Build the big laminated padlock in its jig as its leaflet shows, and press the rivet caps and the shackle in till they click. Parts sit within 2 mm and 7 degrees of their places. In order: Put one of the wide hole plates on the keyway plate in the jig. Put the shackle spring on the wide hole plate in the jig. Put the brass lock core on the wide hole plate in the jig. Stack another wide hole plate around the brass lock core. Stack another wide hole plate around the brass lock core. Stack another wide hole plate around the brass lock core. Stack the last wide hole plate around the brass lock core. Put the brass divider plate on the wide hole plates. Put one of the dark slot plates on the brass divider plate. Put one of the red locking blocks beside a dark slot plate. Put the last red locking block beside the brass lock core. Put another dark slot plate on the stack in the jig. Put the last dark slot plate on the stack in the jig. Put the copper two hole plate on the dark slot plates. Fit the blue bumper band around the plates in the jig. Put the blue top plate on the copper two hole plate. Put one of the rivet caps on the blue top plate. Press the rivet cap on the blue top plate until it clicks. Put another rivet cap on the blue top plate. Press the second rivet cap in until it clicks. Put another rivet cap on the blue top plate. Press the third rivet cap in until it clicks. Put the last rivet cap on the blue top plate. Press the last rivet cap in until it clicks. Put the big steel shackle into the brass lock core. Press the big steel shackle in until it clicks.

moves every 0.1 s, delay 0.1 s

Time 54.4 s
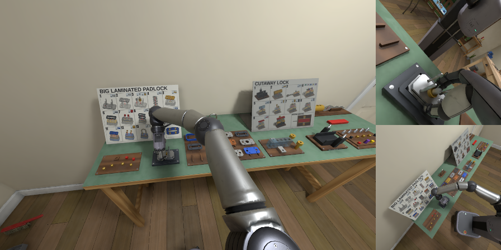C541 R475632341503600501512500401034t512517604i520564605m505564605r492536547e521571317 E468540

hold
Rt502517496i500492499m499491498
Rt501506499i500497499m500497499
Rt500499500i500501500m500501500
Rt500498500i500502500m500502500
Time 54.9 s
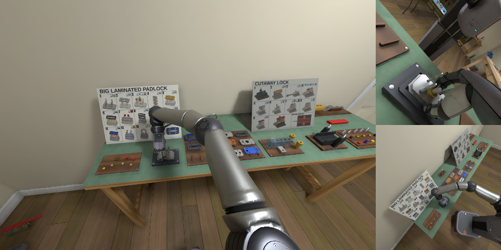C541 R475632341503600501512500401036t512516604i520565605m505565605r492536547e521571317 E468540

Rt500497500i500503500m500503500
R500499499t500496500i500504500m500504500
Rt500494500i500505500m500505500r500499504
Rt500496500i500502500m500502500r500498505
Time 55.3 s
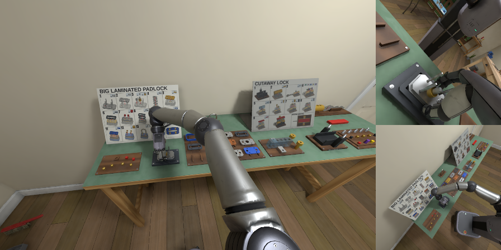C541 R475632341503600501512500401045t512512604i520569605m505569605r492536547e521571317 E468540

Rr500498506
Rm500499500r500499505
hold
Rr500500502
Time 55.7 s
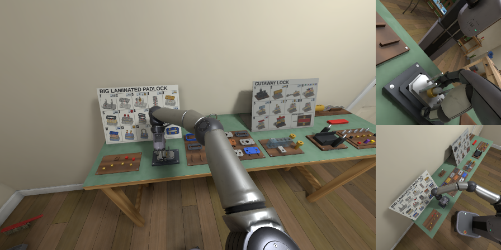C541 R475632341503600501512500401047t512509604i520570605m505570605r492534554e521571317 E468540

R500497499r500500501
R500486499
R502473499t500499500i500501500m500501500
R512462499501506500500
R525459499501513500500
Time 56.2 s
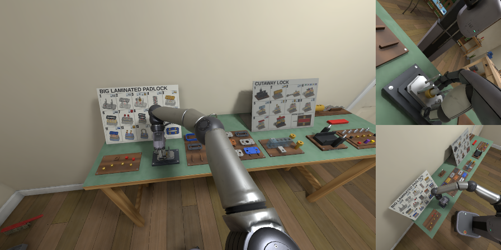C541 R475628342503600501512500401048t512509604i520570605m505570605r492534555e523568316 E468540

R540469500501527500500e562481500
R552483501501539501500
R556495502500548501500
R555501501500552501500
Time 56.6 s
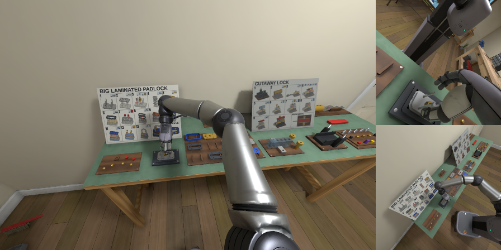C541 R488619343503600502482502402049t512509604i520570605m505570605r492534555e544562316 E468540

R551503500500553501500
R548504500500554501500
R546505500501554501500
R544506500501554502500
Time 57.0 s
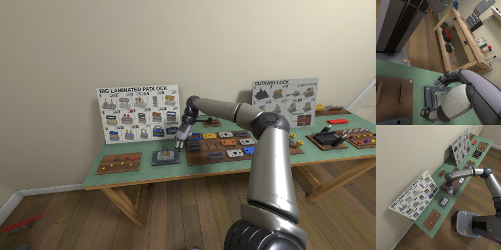C541 R504620344503600501431503428049t512509604i520570605m505570605r492534555e570564308 E468540

R543506500500554502500
R542506500500553502500
R541505500500553502500
R541505500500554501500e536568452
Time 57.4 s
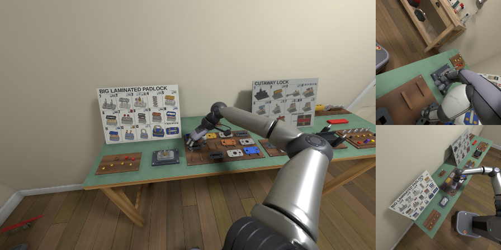C541 R518622345502600501402502479049t512509604i520570605m505570605r492534555e590579294 E468540

R541505501500555501500e526565451
R544506502500555501500
R546505503500555501500
R547506502500555500500
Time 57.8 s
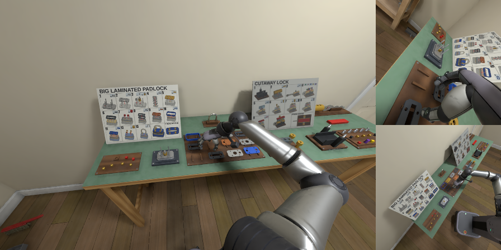C541 R533624345500600501410500543049t512509604i520570605m505570605r492534555e597598280 E468540

R549506502500555500500
R551506502500554500500e504525463
R555506503500553500500e502521467
R557507503500551500500e500518472
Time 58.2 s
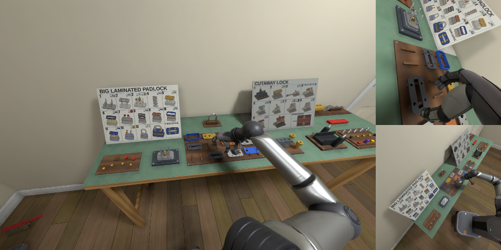C541 R549626347500600500450500586049t512509604i520570605m505570605r492534555e599607268 E468540

R552506502500541500500
R543505502500529500500
R528503501
hold
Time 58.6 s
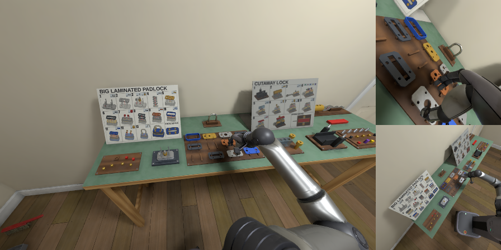C541 R563628348499600500483500599049t512509604i520570605m505570605r492534555e599610262 E468540

R505501500
R501500500500501499500
hold
hold
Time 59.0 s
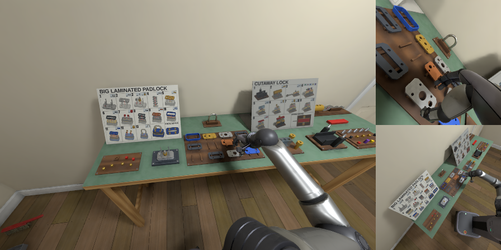C541 R566628348500600500487500599049t512509604i520570605m505570605r492534555e599610261 E468540

R498506500
R498513500
R498518500
R498518500
